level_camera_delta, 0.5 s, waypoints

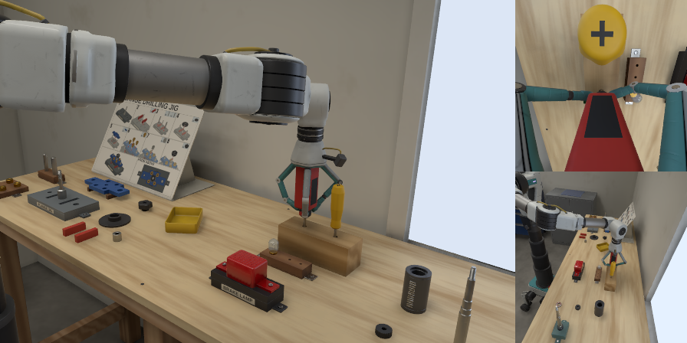R 126 482 1062, 0 100 1, -93 0 -37, 27, tips 0 -19 166, 18 10 166, -18 10 166. Base. Camera 567, 1 32 95, 100 -2 0

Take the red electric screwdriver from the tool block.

R498422499500500500485t500509495i486493493m514494493 B500500500
